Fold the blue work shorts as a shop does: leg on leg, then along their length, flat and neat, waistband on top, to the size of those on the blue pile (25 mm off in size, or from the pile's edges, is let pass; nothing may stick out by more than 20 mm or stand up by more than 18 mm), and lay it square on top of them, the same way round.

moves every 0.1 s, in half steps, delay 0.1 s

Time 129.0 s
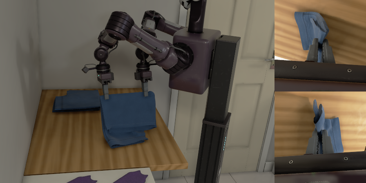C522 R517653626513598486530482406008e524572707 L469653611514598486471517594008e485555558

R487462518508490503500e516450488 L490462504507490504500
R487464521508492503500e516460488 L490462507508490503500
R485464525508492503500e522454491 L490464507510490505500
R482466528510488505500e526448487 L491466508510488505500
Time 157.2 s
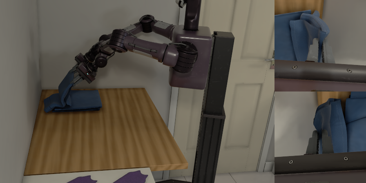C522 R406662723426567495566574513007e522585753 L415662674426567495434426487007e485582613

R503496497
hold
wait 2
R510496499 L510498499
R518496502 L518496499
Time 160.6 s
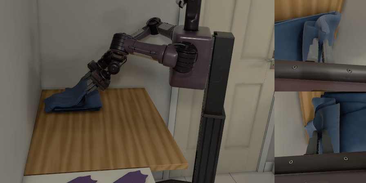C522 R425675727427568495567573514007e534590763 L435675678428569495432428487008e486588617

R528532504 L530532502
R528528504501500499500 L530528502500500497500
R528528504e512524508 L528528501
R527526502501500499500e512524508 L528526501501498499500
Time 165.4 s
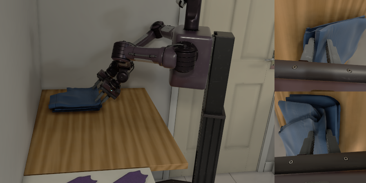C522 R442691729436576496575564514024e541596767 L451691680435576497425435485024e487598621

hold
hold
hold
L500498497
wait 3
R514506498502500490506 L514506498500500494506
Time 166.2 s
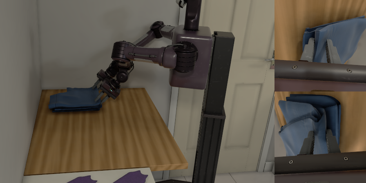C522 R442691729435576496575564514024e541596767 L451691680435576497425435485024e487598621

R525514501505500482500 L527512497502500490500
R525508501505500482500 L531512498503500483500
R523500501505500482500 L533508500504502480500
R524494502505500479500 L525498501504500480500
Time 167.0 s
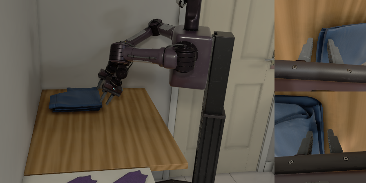C522 R451690730461592501591538518030e535591764 L461690681458591500411458483030e484597613

R513472491505500479500 L513474491505500479500e490482474
R509468489506500480500e463478472 L510470488505500479500e492472477
R509466486505500482500e464474470 L510466488505500482500e494468479
R509466486503500483500 L509466486503500483500e497472479
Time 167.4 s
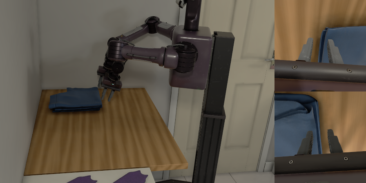C522 R453683728475597504595524519030e529586759 L463684679472596503405473482030e482591608

R508468485503500483500 L509468486503500483500
R501466483503500486500 L503466483503500486500
R496464481502500490500 L498464480502500490500e498474480
R494468479503500492500 L494468479502500493500e501462483
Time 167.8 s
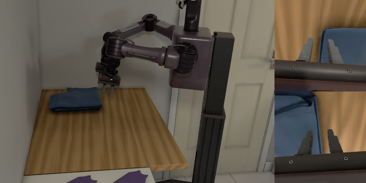C522 R453677726485599506597514519030e525584756 L464678676481598505403483481030e481588603

R492468477502500493500 L492468480502500493500e503460486
R490470477502500493500 L492472477502500493500e503468486
R488472478502500493500 L490472477502500493500e503472483
R491476481 L489474480e502484485
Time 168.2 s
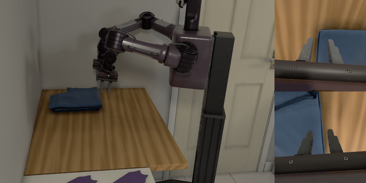C522 R451671721490599507598508519030e520580750 L461671672487599506402488481030e482580599

R494480484502500496500e480484470 L492478483502500496500
R496486490 L497486491
hold
hold
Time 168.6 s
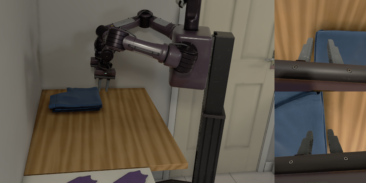C522 R449667718493599508598505519030e517577745 L459667669489599507402491481030e482577595

hold
hold
hold
R502500496
hold
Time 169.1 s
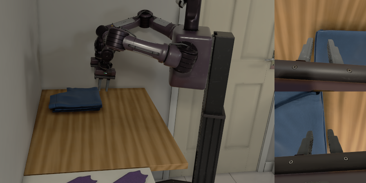C522 R449668719493599508598505519030e517577745 L459667670489599507402491481030e482577595

hold
hold
R496484501501500501508 L496488496499500501508
R490470507501502504518 L490476495500500503518
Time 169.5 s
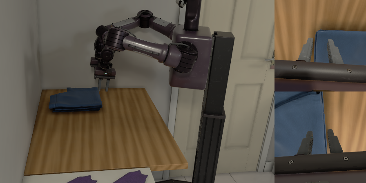C522 R449668719493599508598505519030e517577745 L459667669489599507402491481030e482577595

R484460509501502507500 L487468495500500503500e507474504
R483454511501500507525e502476493 L486464494498500504531e511462509
R481450512501500507500e502472490 L482458495500500506500e511466509
R478446515503502509514 L479456495500500506531
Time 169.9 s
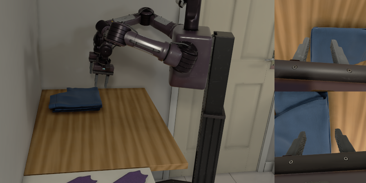C522 R444657722488599509598511518061e519571745 L455659669486599506403487482058e484569596

R477442516503502509500 L478454494498500504500
R474440516503500509515 L476452495498500504517
R475440517503502509500e503468483 L476452495498500507500e514468509
R475438517503502509515e504464480 L478450494498502507515e518460511
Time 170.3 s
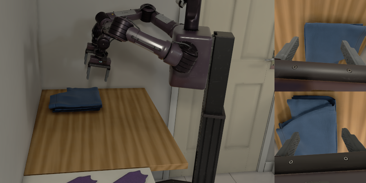C522 R438645726482598510597516517089e520565744 L449649668482598505403483482090e486563596

R477436516501502510500e502472482 L479450492498502507500e517466509
R477440516501500510507 L478450494500500506507
R474442516503500509500 L476452495500500506500
R475446515503502509500 L478456494500500506500
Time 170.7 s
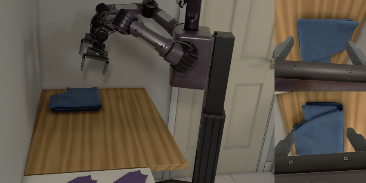C522 R433633730476596511596522517110e522561742 L445639668478597505404479482110e489558597

R480450513503502509500 L480460494498500504500
R484454512503502509500 L485462495498500504500e515478516
R487458509 L487468495498500504500e519474518
R488464508501500504500 L490474495498500504500e514484512
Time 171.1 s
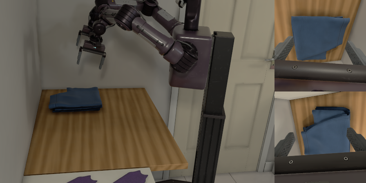C522 R428623733470595513595528516110e522557740 L440631667475597504404476483110e492553598

R494480503 L493484496500500503500e505496509
R499494499501500501500
hold
hold
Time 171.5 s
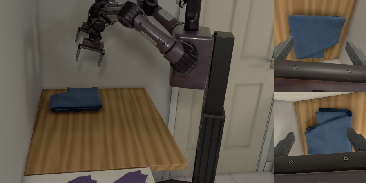C522 R427619734469594514594529516110e522556738 L439628667474596504405474483110e494551599

hold
hold
R506498497 L504498496
L504500496
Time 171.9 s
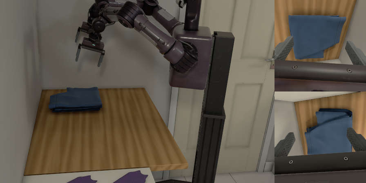C522 R427619734469594514594529516110e522556738 L439628667473596504405474483110e494551599

hold
hold
hold
R504512496500500500493 L504510502500500500493
R506526492499500501483 L504522504501500501483
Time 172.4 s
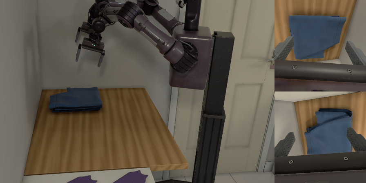C522 R427620734469594514594529516110e522557739 L439629667473596504405474483110e494551599

R506536492 L504530507
R507538493497500500471 L504534507500500503471
R509542492 L504538507
R510548490499498501482 L504542507499500501485
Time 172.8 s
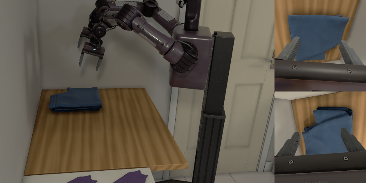C522 R428628733468594512594530516081e522559742 L439636669472596504405473483081e492554600

R509552489499498501500 L504544507500500503500
R509554489496500501486 L504548510500500503485
R509556489e494522508 L504550510500500503500
R509558489499498501484 L505550512500500503484
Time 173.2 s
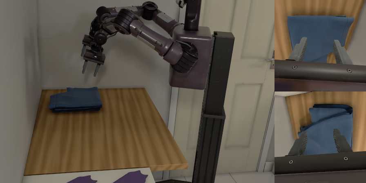C522 R429640731468594510594531516054e523564746 L440647672471596503406472483053e490559603

R509558489499498501500 L505552512e492526521
R510560490496500501484 L504552510501500501485
R509560489 L504552510500500503500
R509560489499498501485 L505554512500500503485
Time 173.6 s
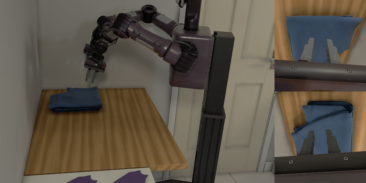C522 R431654730467594508594532516024e522569748 L440658674469595503406470483024e488564607

R510560488499498501500 L505552512500500503500
R509560489496498501490 L504550510500500503490
R509556489 L505548512
R510554490 L505548512501500504500
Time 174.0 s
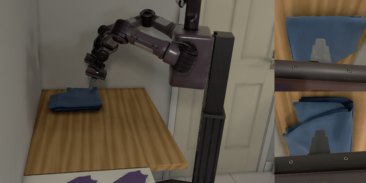C522 R432667727466594506593533516000e521576750 L441670678468595503407469483000e487571611

R507550490499500501500e490522495 L505546509e501530524
R507548490496500501500e489524494 L504542507
R507544490e489526494 L503536509500500503500
R507540493499498501500e490524495 L505536509e499538517
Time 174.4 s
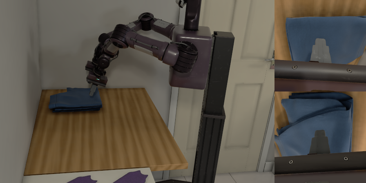C522 R433679726466594504593533516000e520581750 L441680680466594503407467483000e486578616

R506534492 L504530507e496544504
R504528493499500501500 L503526503e496542504
R503516494 L501514499e498526504
R503502497
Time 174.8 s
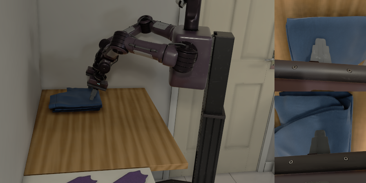C522 R434687724465594503593534516000e519586750 L442687682465594503407466483000e486585617

hold
hold
L501498499
hold
R501498499
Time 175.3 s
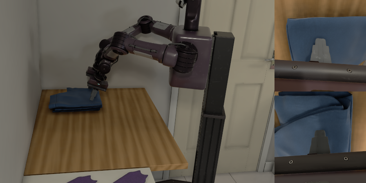C522 R434687724465594502593534516000e519586750 L442687682465594503407466483000e486586618

R500498500 L503498497
hold
hold
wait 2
R500500497 L500500497
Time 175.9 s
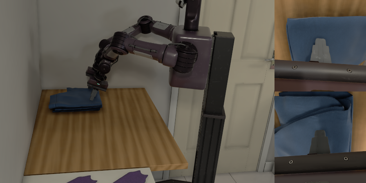C522 R434687725465594502593534516000e519586750 L442687682465594503407466483000e486586618

R500502497 L500502497
L501504499
R501502499 L501502499
L500502497
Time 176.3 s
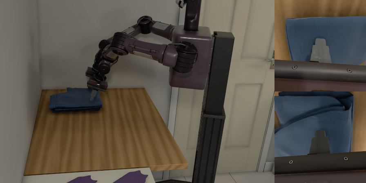C522 R434687725465594502593534516000e519586750 L441688682465594503407466483000e486587618

R501502499
R500502497 L503502497
hold
R500500497 L500502497
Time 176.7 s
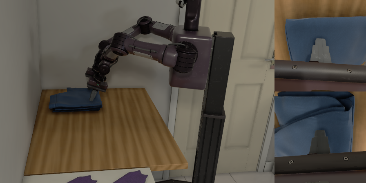C522 R433688725465594502593534516000e519587750 L441689682465594503407466483000e486587618

R501500499
hold
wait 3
R500500497
R500502497 L500500497
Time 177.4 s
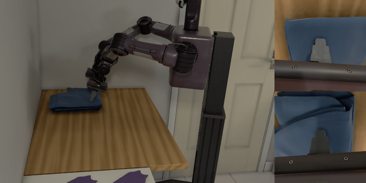C522 R433689725465594502593534516000e518587749 L441689682465594503407466483000e486588618

hold
R501502499
R501502499 L503500497
R501502499 L503502497
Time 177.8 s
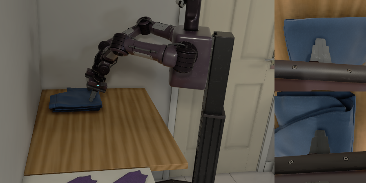C522 R433690725465594502593534516000e518588749 L441689682465594503407466483000e486588618

R500502497 L501502499
R500502497 L500502497
R501502499 L500502497
R501502499
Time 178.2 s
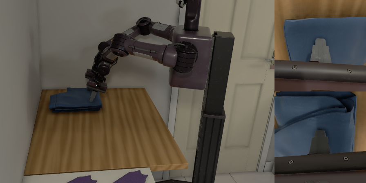C522 R432690725465594502593534516000e518588749 L441690682465594503407466483000e486588618

L501500499
R500500497 L501502499
R500502497 L500502497
hold
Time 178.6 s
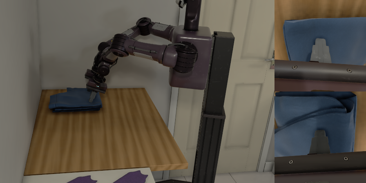C522 R432691725465594502593534516000e517589748 L441691682465594503407466483000e486589619

R500500500 L500500497
R500500500 L500502497
hold
L501502499
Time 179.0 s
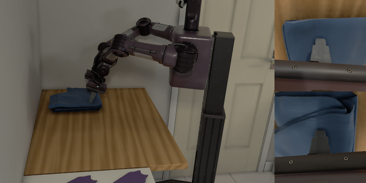C522 R432691725465594502593534516000e517589748 L440691682465594503407466483000e486589619

hold
hold
hold
R503500497 L503500497
R504500499 L506500497e499512499
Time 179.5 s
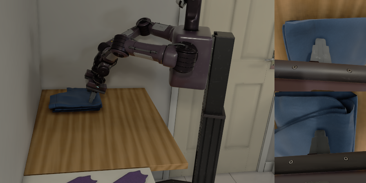C522 R432691725465594502593534516000e517589748 L440691682465594503407466483000e486590619

R507500499 L507500499e497516494
R508500500 L510502499e499514499
R511502500 L510500499e500510500
R513502499 L513500499e501504504
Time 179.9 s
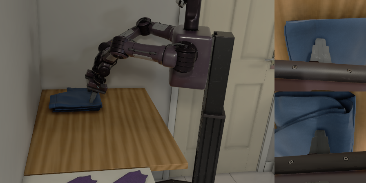C522 R433692725465593502592535516000e518589749 L441692682465594503407466483000e485591618

R514500501 L513502499e501506504
R513502502e505510506 L511502500
R511502500e505516506 L511502500
R511502500e500516503 L511500500
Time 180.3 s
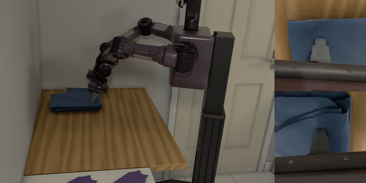C522 R435692725464593502592535516000e520590751 L443692683465594503408466483000e485592617

R511502500 L511500500
L510502499
R507502499
L506502497
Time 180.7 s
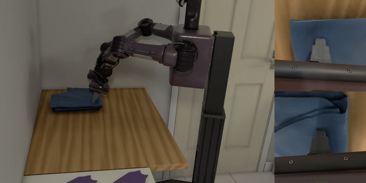C522 R436692725464593502592535516000e521591752 L444692683465594503408466483000e485591618

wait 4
R507502499 L507500499
R508502500 L510500499
R511502500 L511500500
R514502501 L513500499
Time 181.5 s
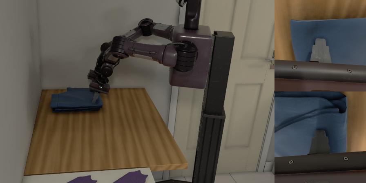C522 R437692725464593502592535516000e521590753 L445692683465594503408466483000e486591618

R514502501 L513500499
R514502501 L513500499
R514502501 L513500499
R514502501 L513500499
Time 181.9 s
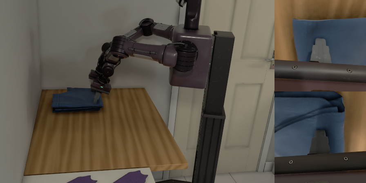C522 R438692726464593502592535516000e522590754 L447692683465594503408466483000e485591618

R513502502 L513500499
R513502502 L511500500
R513502502 L511500500
R511502500 L511500500
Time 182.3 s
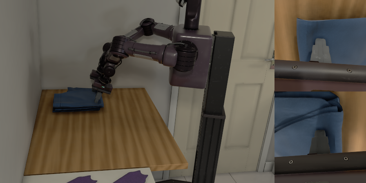C522 R440692726464593502592535516000e524590755 L448692684465594503408466483000e485591618

hold
hold
hold
hold
R506486500 L504484499
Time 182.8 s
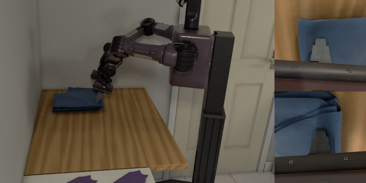C522 R441692726464593502592535516000e524590755 L449692684465594503408466483000e485591618

R506470500 L506470500
R504458499501500499500 L504458499
R504454496 L504454496
R502448496 L500452494500502500500
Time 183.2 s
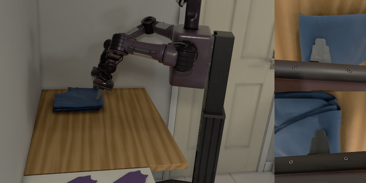C522 R442686727465594503593534516000e525588756 L450685684465594503407466483000e485588617

R500446497501500499500 L500452494
R499440499e500472494 L500448497e501472499
R497438500500500500516e502470496 L500446494500498497516e504468496
R497436500 L500444492
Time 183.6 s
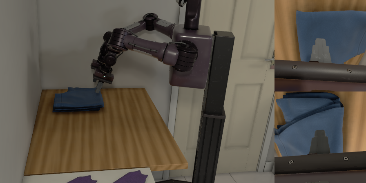C522 R441673727466594503593533516000e527582757 L450674684466594503407466484000e485581614

R497434500501500499531 L499442490500500497531
R494432500 L498442489
R493430501501500499540 L495442486500500497540
R491430503501500499537 L494444484500500497535e510458490
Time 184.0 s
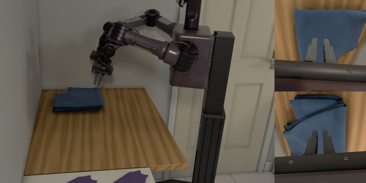C522 R440659727466594504593533517018e528576757 L449662682468595503406468484019e485574611

R489430502500500500538 L494444484501500499537e513452491
R489430502500500500500 L492444483501500499500e509464486
R487430504503500500525 L492446480500500497524e510468488
R484432504 L490448477500500497500e510470488
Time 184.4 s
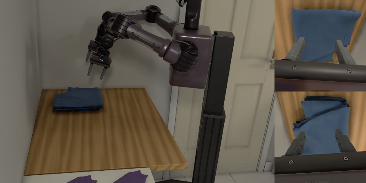C522 R437644728466594504593533517070e528570755 L447650679469595504406470484070e487565607

R484432506500500500518 L488452476500500497517e508476488
R484434506 L490454477e508480488
R484438504501500499517e487468468 L490456477501500499517e510478490
R484442504e487462463 L490460477e509480489
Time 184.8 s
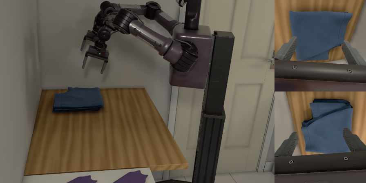C522 R433628730467594504593532517109e527562749 L443638674471596504405472484108e490557602

R484444504e489460461 L488462476500500497500e507484493
R486448505e489470464 L490466477e510482496
R486452505 L489470480e514478498
R488460505501502501500 L491476481501500499500e510484496
